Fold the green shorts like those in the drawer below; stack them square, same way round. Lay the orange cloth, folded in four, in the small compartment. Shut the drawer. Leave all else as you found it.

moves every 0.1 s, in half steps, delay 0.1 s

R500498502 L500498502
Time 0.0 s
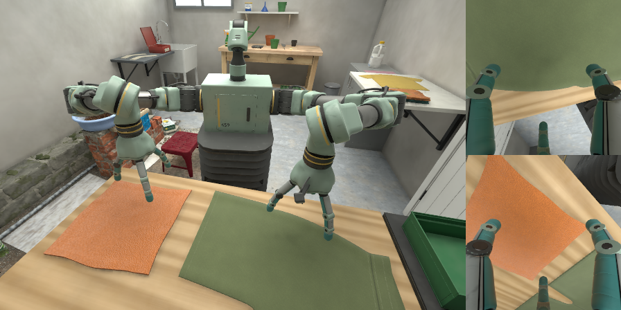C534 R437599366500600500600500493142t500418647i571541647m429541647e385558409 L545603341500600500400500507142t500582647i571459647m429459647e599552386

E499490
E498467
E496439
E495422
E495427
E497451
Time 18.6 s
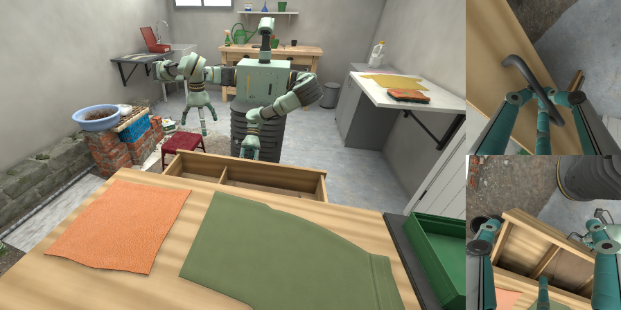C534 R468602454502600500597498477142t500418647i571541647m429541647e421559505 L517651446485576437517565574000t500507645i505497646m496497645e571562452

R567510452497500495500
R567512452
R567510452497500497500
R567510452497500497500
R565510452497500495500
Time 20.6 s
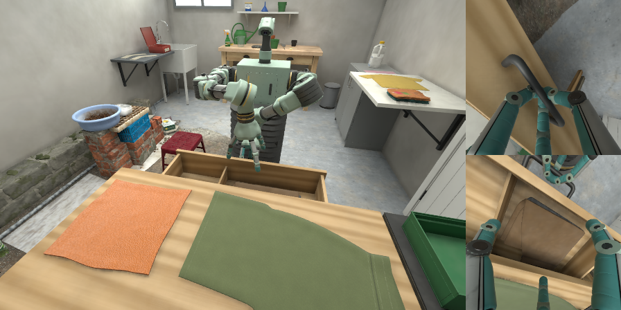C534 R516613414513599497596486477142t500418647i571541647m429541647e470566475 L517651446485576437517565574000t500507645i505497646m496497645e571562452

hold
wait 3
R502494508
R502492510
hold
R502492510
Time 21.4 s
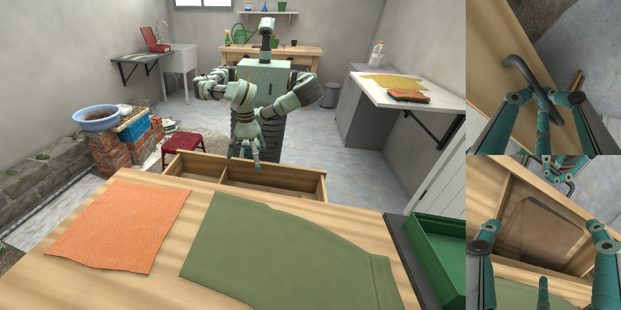C534 R516613414514599497596486477142t500418647i571541647m429541647e470566475 L517651446485576437517565574000t500507645i505497646m496497645e571562452

hold
hold
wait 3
B498500500
B496500500
R503496505 B495500500
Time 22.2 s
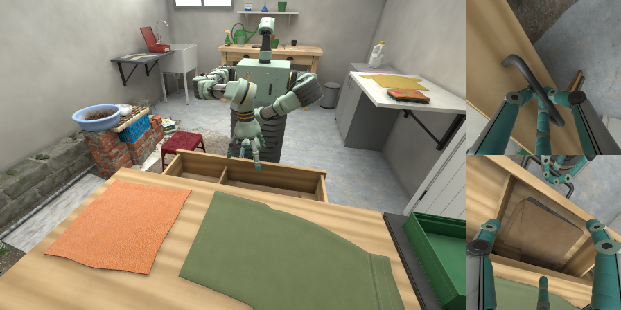C534 R516613415514599497596486477142t500418647i571541647m429541647e470566476 L517651447485576437517565574000t500507645i505497646m496497645e571562453

Lm534520465 B493500500
B492500500
B490500500
B489500500
B487500500
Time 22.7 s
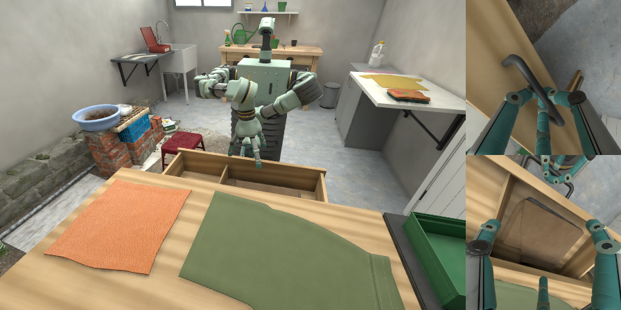C534 R517612419514599497596486477142t500418647i571541647m429541647e471566480 L518651450485576437517565574000t500507645i505497646m496497645e572562457

B486500500
B485500500
B484500501
B484500501
R501496506 B483500500
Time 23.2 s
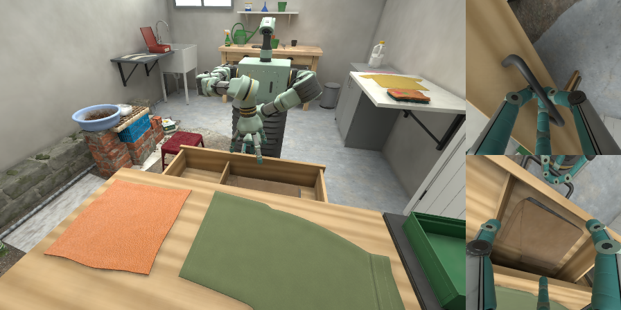C534 R519612426514599497596486477142t500418647i571541647m429541647e473566487 L520651458485576437517565574000t500507645i505497646m496497645e574562465

B482500500
B482500500
B482500500
B482500500
B482500500
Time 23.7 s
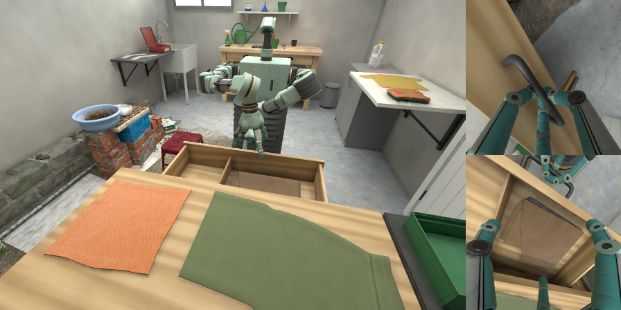C534 R521612435514599497596486477142t500418647i571541647m429541647e475566496 L522651466485576437517565574000t500507645i505497646m496497645e576562473

B483500500
B483500500
B483500501
B484500500
B486500500
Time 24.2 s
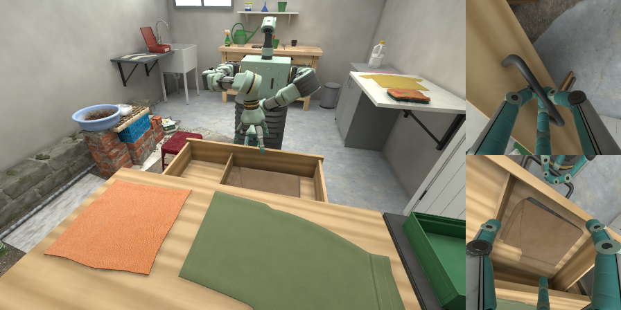C534 R523613443514599497596486477142t500418647i571541647m429541647e477566504 L524651475485576437517565574000t500507645i505497646m496497645e578562482

B487500500
B488500501
B489500500
B490500500
L508492519 B492500500
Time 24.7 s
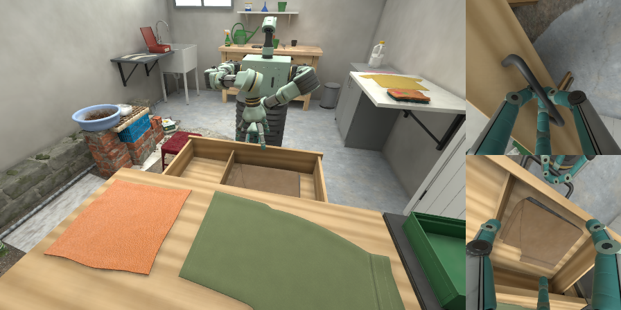C534 R524612449514599497596486477142t500418647i571541647m429541647e478566510 L525651481485576437517565574000t500507645i505497646m496497645e579562487

B493500500
B495500500
hold
hold
hold
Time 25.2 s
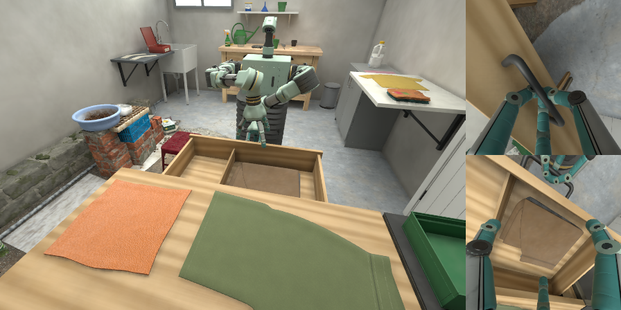C534 R525612452514599497596486477142t500418647i571541647m429541647e479566512 L526651483485576437517565574000t500507645i505497646m496497645e579562489

L502496502500500500500
hold
L503496503 B502500500
B504500500
B506500500
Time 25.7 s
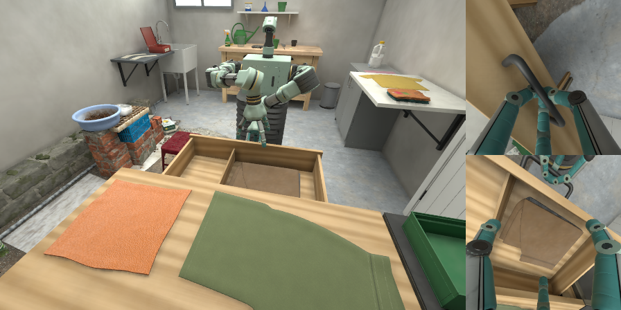C534 R525612452513599496596486477142t500418647i571541647m429541647e479566512 L526651483485576437517565574000t500507645i505498645m495498645e579563489

B507500500
B508500500
B509500500
L500498502 B500500500
hold
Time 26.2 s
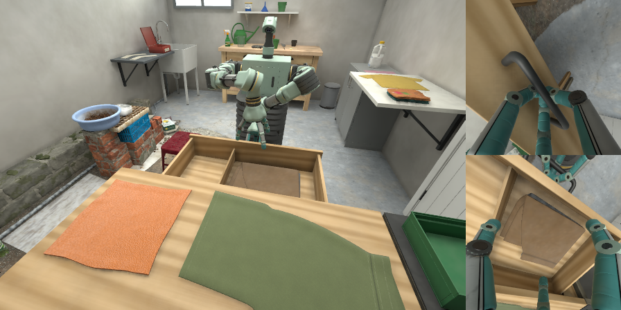C534 R524612448513599497596486477142t500418647i571541647m429541647e478566508 L525651481485576437517565574000t500509645i505500645m495500645e578563486

L500494502
hold
Lm533518465
Lt500473479i467517465
Lt500474479m532518465
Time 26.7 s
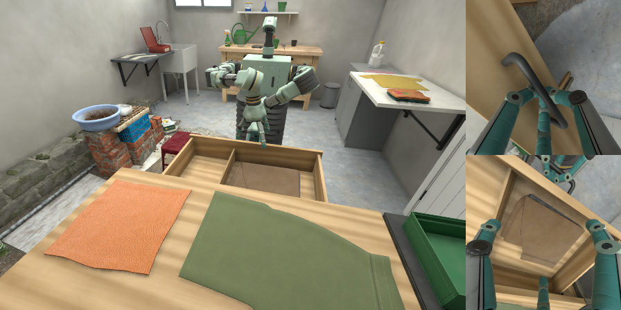C534 R525612449513599497596486477142t500418647i571541647m429541647e479566509 L526651481485576437517565574000t500508645i505499645m495499645e579563487

Li468518465
Lt500475480i469517466m531517466
Lt500475480i470517466m530517466
L500498502t500475480i471517467m529517467
Lt500476480m528517467
Lt500477481i472516468m528516468
Li473516469m527516469
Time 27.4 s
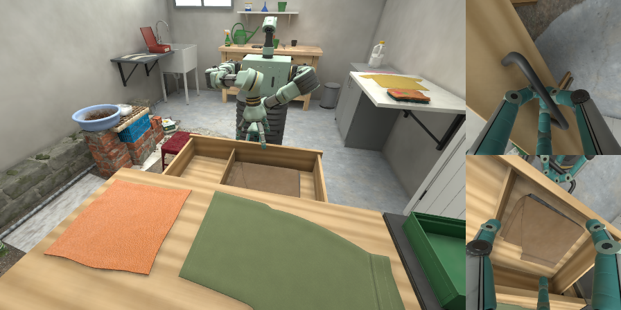C534 R525612449513599497596486477142t500418647i571541647m429541647e478566509 L526651481485576437517565574000t500509642i505501642m495501642e579563487

Lt500478482i474516470m526516470
Lm526515471
Lt500480484i476514474m524514474
Lt500485489i481510482m519510482
Lt500491494i487506490m512506490
Lt500497498i494503496m506502496
Lt500503502i501499502m498498502
Lt500505503i504497504m496497504
Li503498503
Lt500498500i498501499m503501499
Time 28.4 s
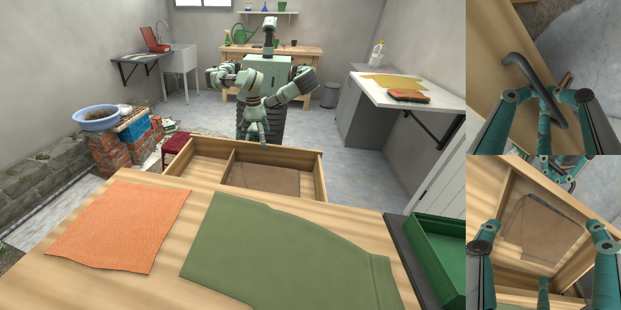C534 R525612449513599497596486477142t500418647i571541647m429541647e479566509 L526651481485576437517565574005t500515644i509498644m491498644e579563487

Lt500484492i481510486m519510486
Lt500473484i469516472m531517472
Lt500475483i470516471m530516471
Lt500482488i477512480m523512480
Lt500488493i484508488m516509488
Lt500494497i491504495m508505495
Lt500501500i499500500m501500500
Lt500504502i503498502m497498502
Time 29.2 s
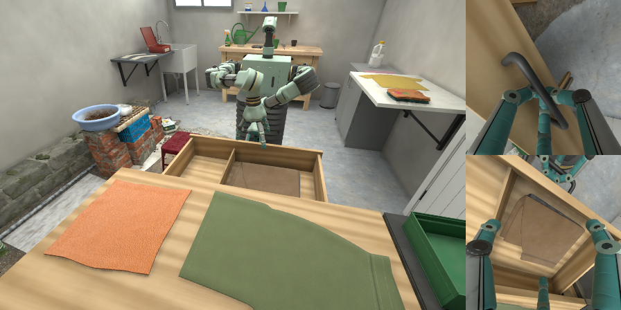C534 R525612449513599497596486477142t500418647i571541647m429541647e479566509 L526651481485576437517565574000t500511643i506500643m494499643e579563487

Lt500503501
Lm498499501
Lt500491496i489506493m511506493
Lt500479488i475513480m525514480
Lt500472481i468517468m532517468
Lt500478485i473514475m526514475
